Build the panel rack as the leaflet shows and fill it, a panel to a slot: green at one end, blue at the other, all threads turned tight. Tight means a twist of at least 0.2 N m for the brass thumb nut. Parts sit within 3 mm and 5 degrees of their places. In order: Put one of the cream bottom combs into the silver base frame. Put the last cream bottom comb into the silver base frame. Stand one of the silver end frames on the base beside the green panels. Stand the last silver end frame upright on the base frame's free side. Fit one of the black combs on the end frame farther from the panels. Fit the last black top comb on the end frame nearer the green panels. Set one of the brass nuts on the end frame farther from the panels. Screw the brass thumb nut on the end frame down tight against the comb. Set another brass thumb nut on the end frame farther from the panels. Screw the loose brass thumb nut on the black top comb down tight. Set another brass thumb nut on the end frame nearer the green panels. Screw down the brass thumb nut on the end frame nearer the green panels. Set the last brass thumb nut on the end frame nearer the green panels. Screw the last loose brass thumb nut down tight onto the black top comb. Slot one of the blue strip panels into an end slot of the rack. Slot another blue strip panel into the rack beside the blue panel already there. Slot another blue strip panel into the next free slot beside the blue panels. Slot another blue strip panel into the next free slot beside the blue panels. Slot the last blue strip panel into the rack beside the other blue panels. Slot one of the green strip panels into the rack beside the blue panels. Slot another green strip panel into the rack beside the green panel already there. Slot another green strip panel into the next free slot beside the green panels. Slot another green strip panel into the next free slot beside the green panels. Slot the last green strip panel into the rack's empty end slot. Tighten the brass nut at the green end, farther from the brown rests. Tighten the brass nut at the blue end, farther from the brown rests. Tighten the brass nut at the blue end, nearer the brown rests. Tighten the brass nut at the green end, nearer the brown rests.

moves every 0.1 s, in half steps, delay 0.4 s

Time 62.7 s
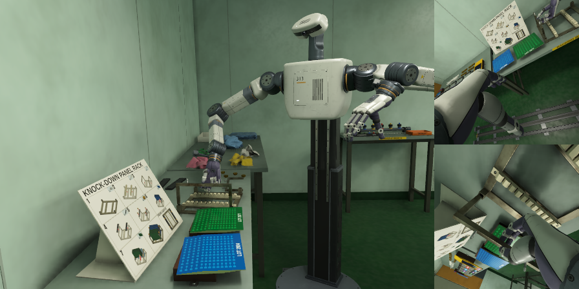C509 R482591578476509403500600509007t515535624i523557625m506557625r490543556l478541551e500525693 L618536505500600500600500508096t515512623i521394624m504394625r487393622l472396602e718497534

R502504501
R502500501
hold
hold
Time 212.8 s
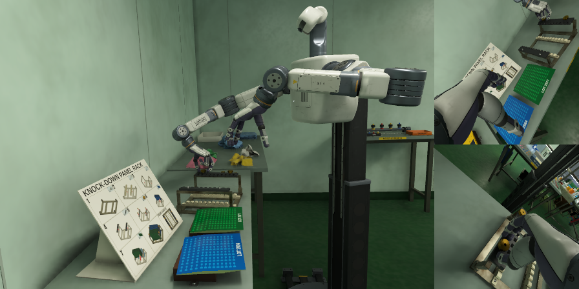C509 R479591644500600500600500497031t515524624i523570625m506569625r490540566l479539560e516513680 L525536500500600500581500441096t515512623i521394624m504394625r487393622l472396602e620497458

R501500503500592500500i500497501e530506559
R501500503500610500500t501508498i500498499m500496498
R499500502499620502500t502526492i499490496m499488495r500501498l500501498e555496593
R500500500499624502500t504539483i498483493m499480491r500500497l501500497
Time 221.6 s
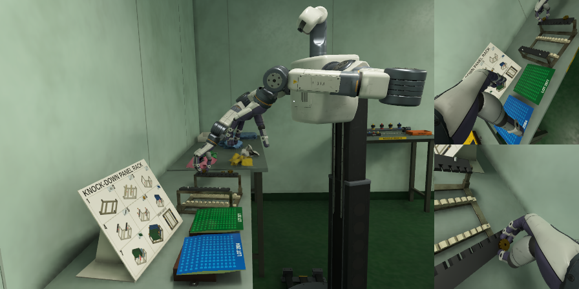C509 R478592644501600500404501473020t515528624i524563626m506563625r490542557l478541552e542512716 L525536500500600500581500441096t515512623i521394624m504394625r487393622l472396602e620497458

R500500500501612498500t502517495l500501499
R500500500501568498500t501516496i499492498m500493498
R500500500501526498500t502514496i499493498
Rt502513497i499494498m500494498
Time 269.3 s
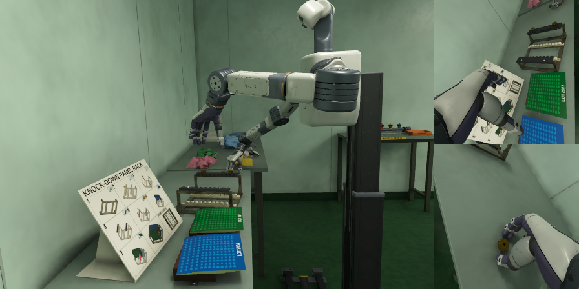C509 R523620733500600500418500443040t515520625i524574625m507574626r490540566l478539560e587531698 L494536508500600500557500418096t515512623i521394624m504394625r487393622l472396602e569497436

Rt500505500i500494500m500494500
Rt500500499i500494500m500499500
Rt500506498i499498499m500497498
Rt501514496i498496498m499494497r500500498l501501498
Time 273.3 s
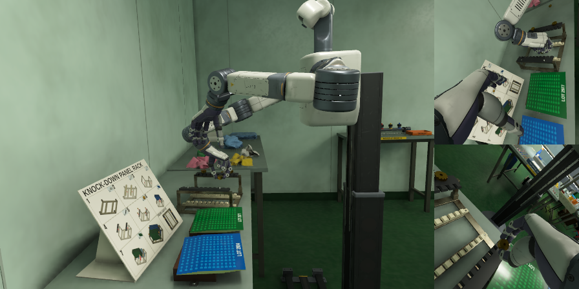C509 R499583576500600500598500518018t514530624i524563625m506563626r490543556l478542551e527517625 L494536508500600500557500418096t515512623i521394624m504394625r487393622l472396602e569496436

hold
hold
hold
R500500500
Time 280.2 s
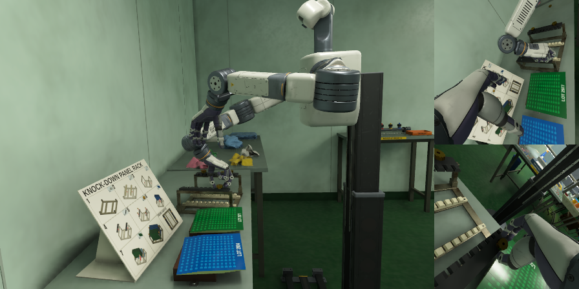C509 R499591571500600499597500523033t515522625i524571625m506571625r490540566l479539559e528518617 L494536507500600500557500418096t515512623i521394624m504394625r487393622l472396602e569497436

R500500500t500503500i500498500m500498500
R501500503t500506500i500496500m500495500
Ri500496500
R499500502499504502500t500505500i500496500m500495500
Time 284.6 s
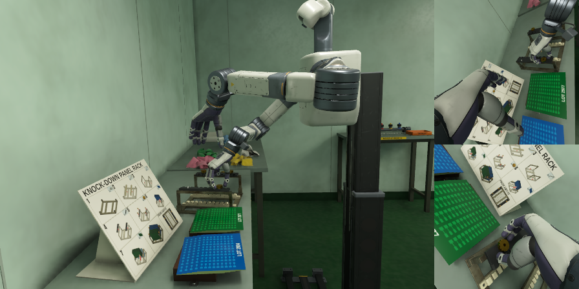C509 R498591572501600501409501458033t515522624i524570625m506571625r490540561l478539555e551543658 L494536508500600500557500418096t515512623i521394624m504394625r487393622l472396602e569496436

R497498501498414499500
R500498500498414499500
R500500500498410499500
R499500497498400499500
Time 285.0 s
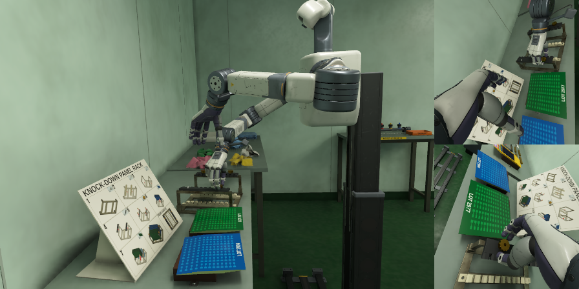C509 R498591572500600501459501409033t515522624i524570625m506571625r490541565l478539558e543529666 L494536508500600500557500418096t515512623i521394624m504394625r487393622l472396602e569497436

R499500497498390499500
R499500497498382499500
R501500498500378500500
R501500498502376501500e468470369
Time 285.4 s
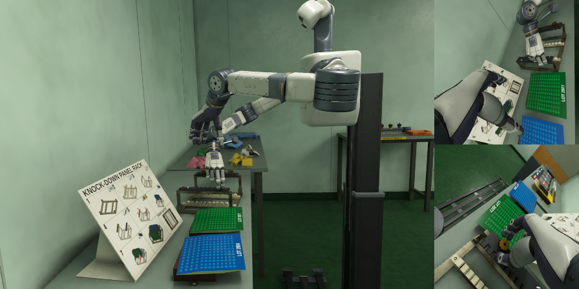C509 R498591572500600501518501402033t515522624i524570625m507571625r490541566l478539559e537524661 L494536508500600500557500418096t515512623i521394624m504394625r487393622l472396602e569497436

R502500501502374501500
R501502503502374501500
R499502502503390499500
R499500502503432499500
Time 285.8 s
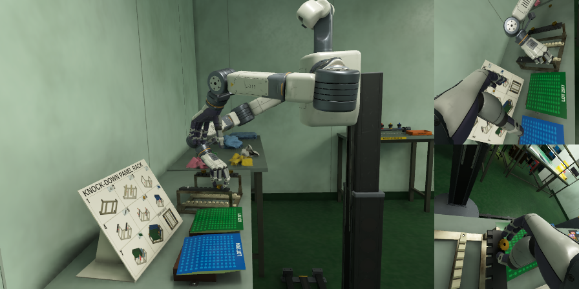C509 R498591572500600500584500445033t515522624i524570625m507571625r490541566l478539559e531523641 L493536508500600500557500418096t515512623i521394624m504394625r487393622l472396602e569497436

R499500502502472501500
R498500503502494501500
hold
hold
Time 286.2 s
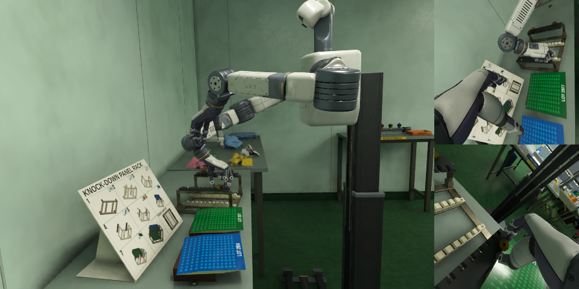C509 R499591571500600499598500520033t515522624i524570625m507571625r490541566l478539559e528518618 L494536508500600500557500418096t515512623i521394624m504394625r487393622l472396602e569496436

R500502500t500503500i500497500m500497500
Rt500505500i500495500m500495500
Rt500505500i500495500m500495500
R499500502500504500500t500505500i500495500m500495500
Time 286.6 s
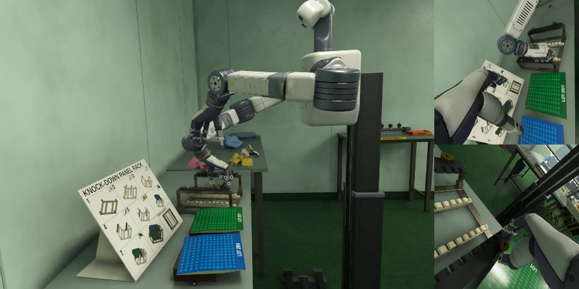C509 R498591572500600500597500526033t515522624i524570625m507571625r490541566l478539559e528517615 L494536508500600500557500418096t515512623i521394624m504394625r487393622l472396602e569496436

R499500502500528500500t500501500i500499500m500499500e496498519
R500500500500558500500t501517495i499492498m499492497r500500499l501500499
R499500502500588500500t504532487i498485495m499485493r500500497l501500497
R500500500500606500500t505536483i497482493m499482491
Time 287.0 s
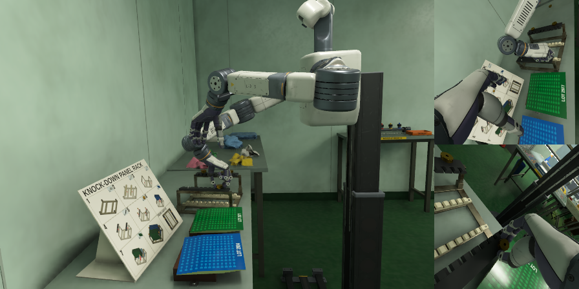C509 R498591572500600500597500526024t515527625i524566626m507566625r490541566l478539559e528517615 L494536508500600500557500418096t515512623i521394624m504394625r487393622l472396602e569496436

R500500500500616500500t505532486i497484494m499484493r500500497l500500497e517524621
R500500500499618502500t504530487r500500497l500500498
R500500500499620502500t504527490i497485495m499485494l500500498
R500500500499618502500t503523492i498487496m500488495r500500497l501501498e539514616
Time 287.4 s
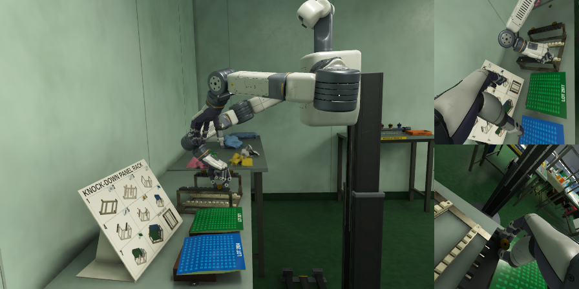C509 R498591572500600501598500481018t515531624i524563625m506564625r490541564l479539557e528519623 L494536508500600501557500418096t515512623i521394624m504394625r487393622l472396602e569496436

R497500501499610502500t503518494i498490497m501490496l501501498
R497500501497604501500t502513497i499492498m501493498r500501497l500501498
R497500501497594501500t501510497i499494498m500495498l500500498
R499500502499586502500t500510497r499501498l500501498
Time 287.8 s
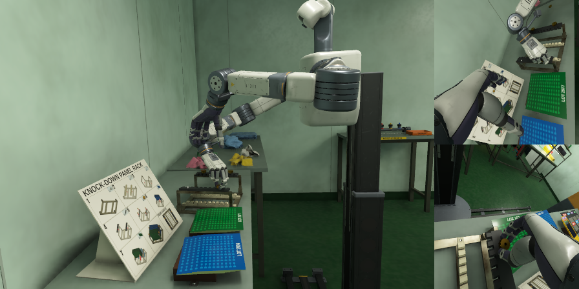C509 R498591572500600502554501416017t515531624i524563625m505564625r490540561l479540555e532524646 L494536508500600501557501418096t515512623i521394624m504394625r487393622l472396602e569496436

R500502500500582500500t500509497i499495498r499501498l500501499
R498500499500582500500t500512497i498492498m500493498
R498500499500586500500t502519494i498490497m500490496r500501499
R497500501499594502500t503526491i498487496m499487495
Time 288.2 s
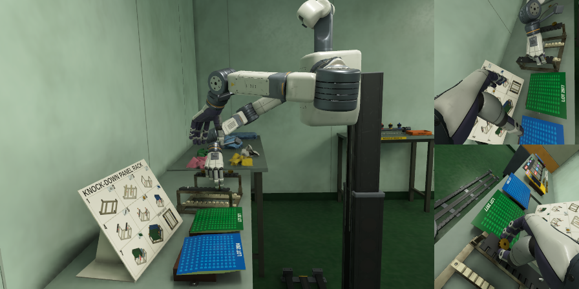C509 R498591572501600501488501401019t516530624i524564625m506564625r491541558l479541552e539524663 L494536508500600501557501418096t515512623i521394624m504394625r487393622l472396602e569496436

R497500501499604502500t503525491i498488496m499488495
R497500501502614501500t503523492i498489496m500489496
R496500499502618501500t503521493i498490497m500491496e519568419
R496500499502618501500t502519494i498491497m500492497
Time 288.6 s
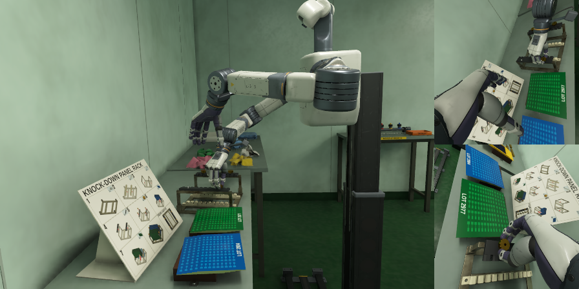C509 R499591572501600500436501423018t515529624i524563625m506563625r490542556l478542551e544529667 L494536508500600500557500418096t515512623i521394624m504394625r487393622l472396602e569496436

R496500499502620501500t502517495i498492498m500493497e507548391
R497500501502616501500t502516495i498493498
R499500502502582501500t502515496i499494498m500494498
R499500502503538499500t502513496i499495498m500495498
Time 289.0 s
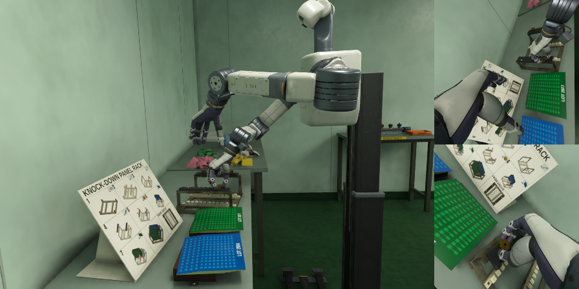C509 R498591572501600499400501490018t515529624i524562625m506563625r490542556l478542551e550543656 L494536508500600500557500418096t515512623i521394624m504394625r487393622l472396602e569496436

hold
Rt503514496
Rt503518495i498493498m499493497
R498500499t504521493i498491497m499491496
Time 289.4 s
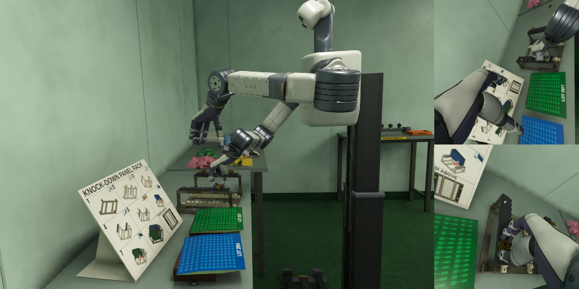C509 R498591572500600499416501553019t514529624i524562625m506563625r490542556l478542551e552552637 L494536507500600501557500418096t515512623i521394624m504394625r487393622l472396602e569497436

R498500499500498500500t502512497i499495499m500495498
R498500499500492500500t500501500i500499500m501500500
R497500501500468500500t500497500i500502500m501502500
R497500501500426500500t500496500i500504500m500504500e490476578
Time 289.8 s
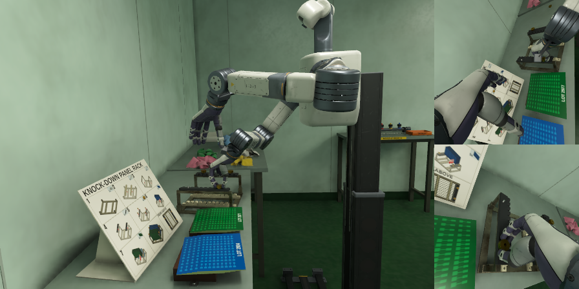C509 R498591572500600499416501555019t514529624i523562625m506563625r490542556l478542551e552552635 L494536508500600500557500418096t515512623i521394624m504394625r487393622l472396602e569497436

R499498502500392500500t500495500i500507500m500507500r500499502l500499501
R502498501498376499500t500496500r500499504e488446617
R503500499498372499500r500499503l500498505
R503500499498374499500t501500500r500499506e476424588
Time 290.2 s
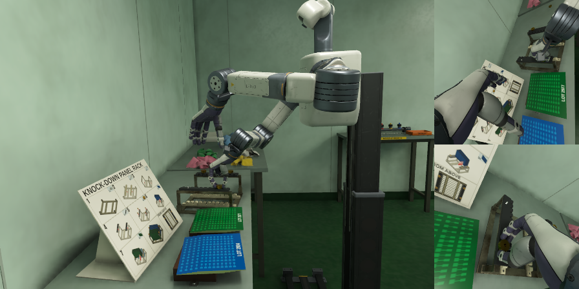C509 R498591572500600500409501542023t515526624i523564625m507565625r490542556l478542551e552551637 L494536508500600501557500418096t515512623i521394624m504394625r487393622l472396602e569497436

R503498499498380499500t500501500i500501500
R500496500498392499500t500501500r500499504l501500502
R498498499496404499500r500500502
R498498499496414499500r500500502l500500502
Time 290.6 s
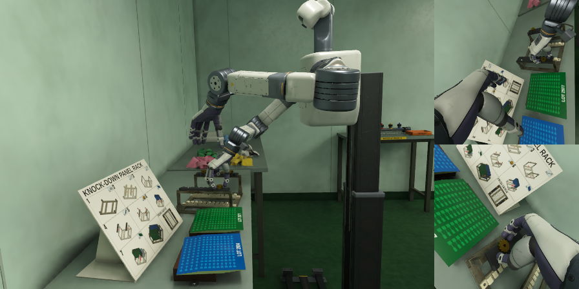C509 R498591572501600501408501461034t515522624i524570625m507571625r490541560l478540554e549542658 L494536508500600500557500418096t515512623i521394624m504394625r487393622l472396602e569496436

R497498501498418499500l500500502
R498498499498420499500
R499500497498418499500
R501500498498406499500
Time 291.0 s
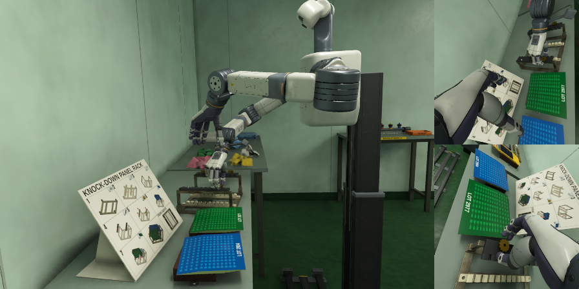C509 R498591572501600501457501410033t515522624i524571625m507571625r490540565l479539557e542526667 L494536508500600500557500418096t515512623i521394624m504394625r487393622l472396602e569496436

R501500498500394500500
R501500498500382500500
R501500498500378500500e462484382
R501500498500374500500
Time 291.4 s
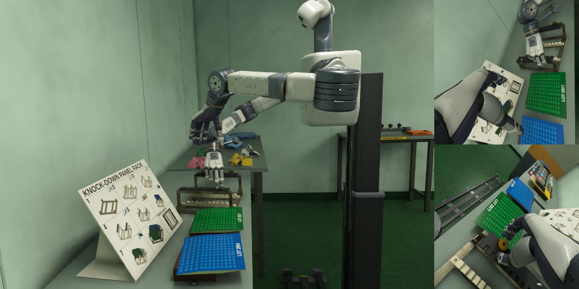C509 R498591572500600501511501401033t515523624i524571625m507571625r490540566l478539559e537522662 L494536508500600500557500418096t515512623i521394624m504394625r487393622l472396602e569496436

R500500500500374500500
R500500500500374500500e487474373
R502502501503380499500
R499500502504418501500
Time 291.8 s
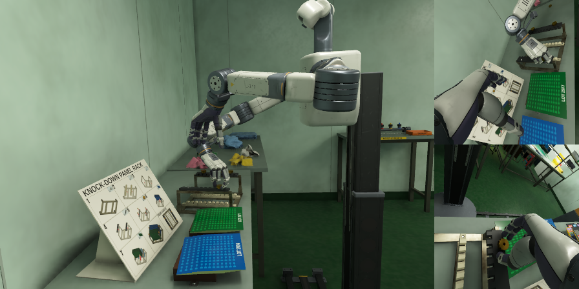C509 R498591572500600500579501439033t515523624i524571625m507571625r490540566l478539559e530522643 L494536508500600500557500418096t515512623i521394624m504394625r487393622l472396602e569497436

R499500502503462502500
hold
hold
hold
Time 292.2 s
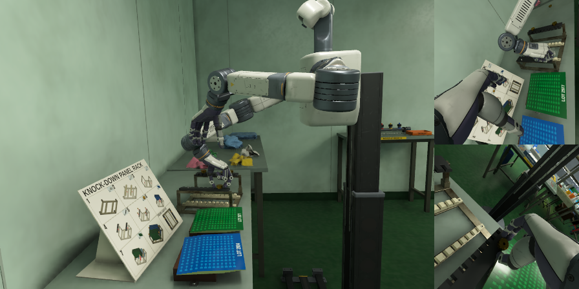C509 R499591572500600499599500517033t515523624i524571625m507571625r490540566l478539559e528517619 L494536508500600500557500418096t515512623i521394624m504394625r487393622l472396602e569496436

hold
Rt500505500i500496500m500495500
R502502501
Rt500505500i500496500m500495500
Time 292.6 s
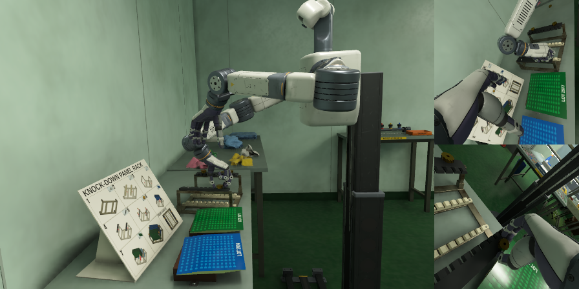C509 R498591572499600500597501526033t515523624i524571625m507571625r490540566l478539559e528516616 L494536508500600500557500418096t515512623i521394624m504394625r487393622l472396602e569496436

R501500503499506497500t500504500i500495500m500496500
R500500500499530497500t500504499i500499499m500498499
R500500500500558500500t502519494i499492497m499492496r500500498l500500499e497506544
R500500500500588500500t504532487i498486495m499486493r500500497l501500497
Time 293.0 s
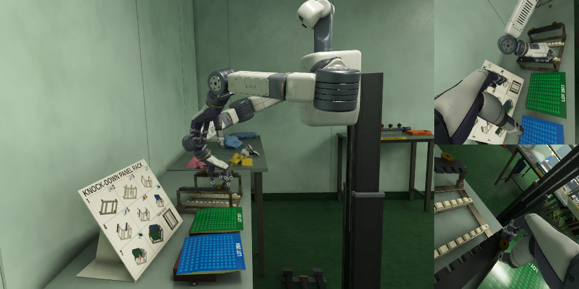C509 R498591572499600500597501526025t515527624i524567625m507567625r490540566l478539559e528516616 L494536508500600501557500418096t515512623i521394624m504394625r487393622l472396602e569496436

R502500501500608500500t506538481i497482493m499483492r500500497
R502500501500618500500t507539480i497480493m499482492r500500497l501501497e516522622
R502498501499620502500t507540479i497478492m499483492r500500497
R503498499499622502500t507538480m500484493r500500497l500500498
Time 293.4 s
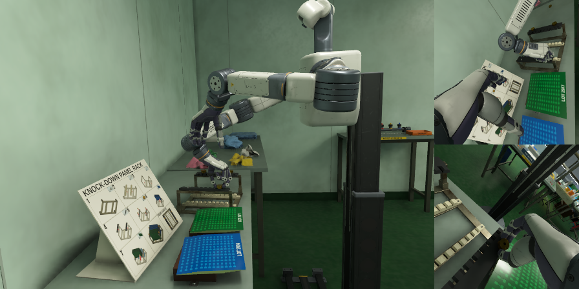C509 R498591572500600501600500499019t514530624i524565624m506564624r490540565l478539558e528517619 L494536507500600501557500418096t515512623i521394624m504394625r487393622l472396602e569497436

R503500499497620501500t507535483i496480493m501487494r500500497l500500498e538512618
R503500499497612501500t508529488i496485495m501490496l500500498
R503500499500604500500t508523492i497489497m500493498r500501497l500501498
R502500497500592500500t507515495i498492498m500497499l500501498
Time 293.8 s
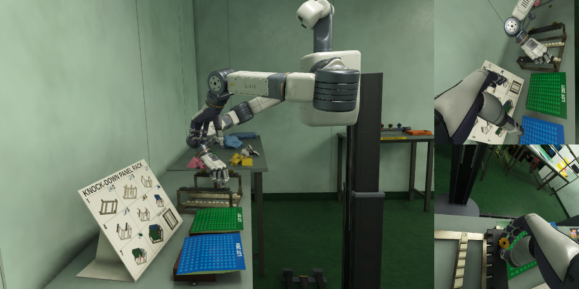C509 R498591572500600501569501428015t513532623i525564625m505560623r490540561l479540555e530521641 L493536508500600501557500418096t515512623i521394624m504394625r487393622l472396602e569497436

R504500498499582502500t505511497i498493498m500498500
R504500498499576502500t504509498i498494499m500499500r499501499l500501499
R504500498499576502500t504510498i498492498
R504502498500582500500t504516495i498489497m500496498r499502499
